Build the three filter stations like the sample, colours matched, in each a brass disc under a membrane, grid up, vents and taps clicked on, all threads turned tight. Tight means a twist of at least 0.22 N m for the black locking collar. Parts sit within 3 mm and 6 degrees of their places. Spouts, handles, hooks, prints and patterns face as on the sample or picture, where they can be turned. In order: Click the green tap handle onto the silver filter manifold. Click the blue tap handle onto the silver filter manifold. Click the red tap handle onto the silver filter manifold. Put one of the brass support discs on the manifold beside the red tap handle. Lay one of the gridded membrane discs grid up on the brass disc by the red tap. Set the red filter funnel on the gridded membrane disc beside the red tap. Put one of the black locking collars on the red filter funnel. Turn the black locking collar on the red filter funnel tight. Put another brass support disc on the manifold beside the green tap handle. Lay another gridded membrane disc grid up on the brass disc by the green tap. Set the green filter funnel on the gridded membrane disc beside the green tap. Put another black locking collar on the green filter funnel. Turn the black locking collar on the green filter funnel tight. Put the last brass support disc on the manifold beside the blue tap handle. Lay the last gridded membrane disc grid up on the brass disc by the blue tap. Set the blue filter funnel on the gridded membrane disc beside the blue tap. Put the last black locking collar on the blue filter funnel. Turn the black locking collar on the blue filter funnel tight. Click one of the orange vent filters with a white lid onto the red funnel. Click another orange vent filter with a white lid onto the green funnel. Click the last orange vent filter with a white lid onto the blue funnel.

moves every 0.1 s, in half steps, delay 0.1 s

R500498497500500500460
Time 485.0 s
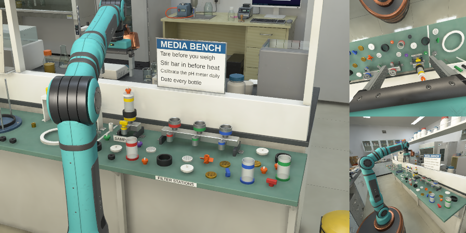C522 R446615629500600500406500533110

R490500502500500500460
R478504510500500500460
R456528521500502500460
R433560532500502500464
R417594539500504500500
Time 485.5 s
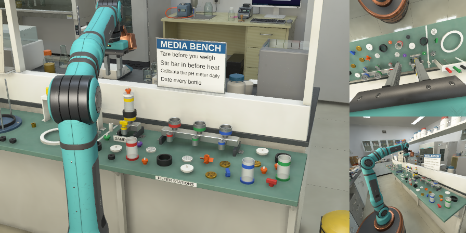C522 R442617631500600500406500533026

R407612544
R407620544502504501500
R407622544502504501500
R407622544502506501500
R407622544502506501500
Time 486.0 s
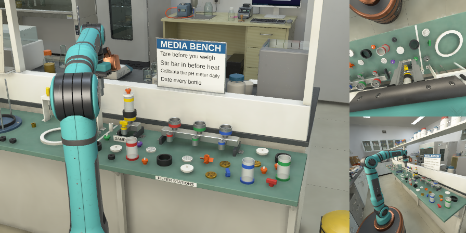C522 R423641641500600500407500536021

R409624546502508501500
R410624544502508501500
R411622543502508501500
R415622541502508501500
R432610534
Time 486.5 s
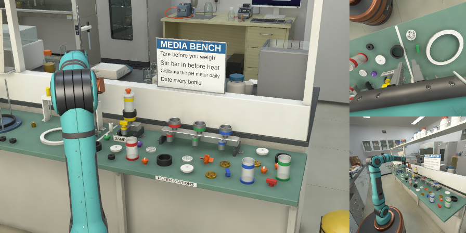C522 R403668650500600500409500541021

R452590522500504500500
R475558510
hold
R498508499
hold
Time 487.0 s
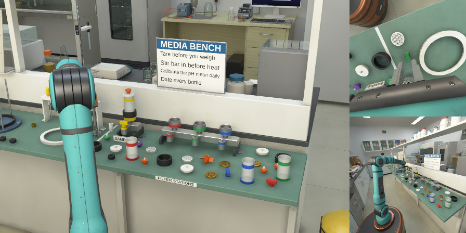C522 R395683654501600500410501543021

hold
hold
hold
R503494497
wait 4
R500496497
hold
hold
hold
R501524498502502501500
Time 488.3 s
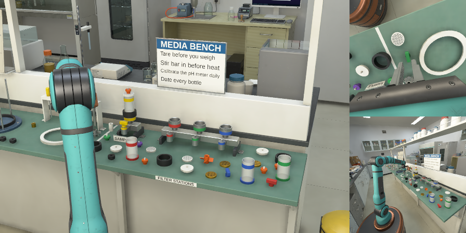C522 R395683654500600500410500543021

R501548498
R501558498
R500550497500502500500
R500532497
R500524497
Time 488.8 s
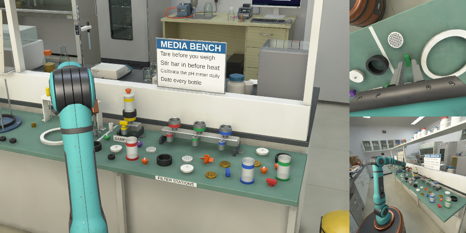C522 R395691654500600500410500544021

R501518498
R501514498
R501508498
hold
hold
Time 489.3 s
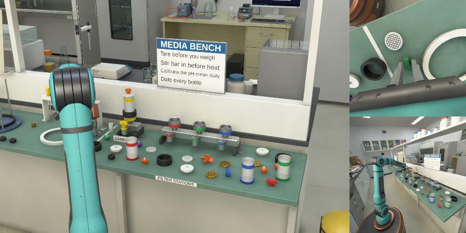C522 R395696654500600500410500544021

hold
R503498497500500500479
hold
hold
hold
hold
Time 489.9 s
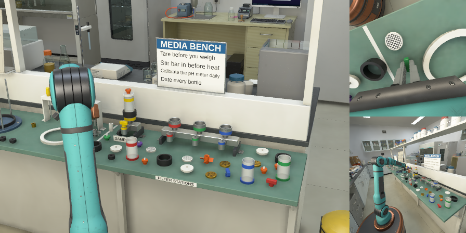C522 R395696654500600500410500544011

hold
R500466497
R500432497
R501390498
R508370497500502500500
R529370493500510500500
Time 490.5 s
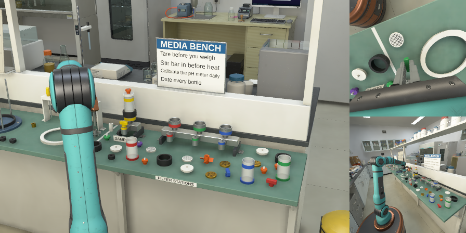C522 R395685654500600500410500544011

R557386488500518500500
R595414481500530500500
R624442477500540500500
R645462474500548500500
R652476472500550500500
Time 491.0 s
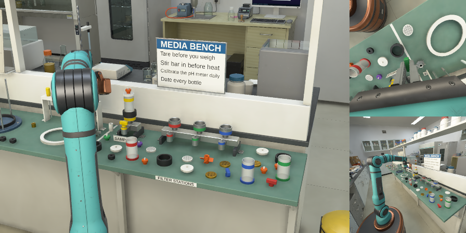C522 R411665652500600500420499560011

R657486471498552499500
R657492471500552497500
R658496472500554497500
R658496472501554498500
R658498472500556500500
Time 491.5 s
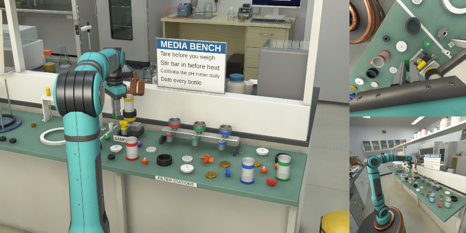C522 R444663647499600500448500586011

R658500472498554499500
R658502472498554499500
R658502472500554497500
R658502472500554497500
R658500472500554497500
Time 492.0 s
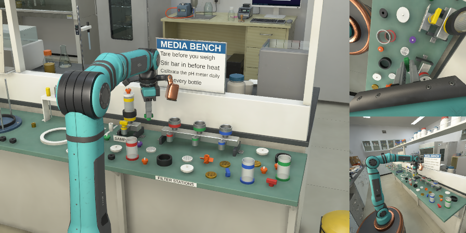C522 R477663641499600500485500599011

R658502472500554497500
R657506473498554499500
R651516474498552499500
R639528476498546499500
R602540482500534497500
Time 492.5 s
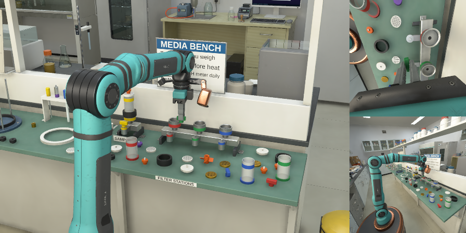C522 R509664636499600500524500597011

R563544488500520497500
R526534494
R510520498
hold
hold
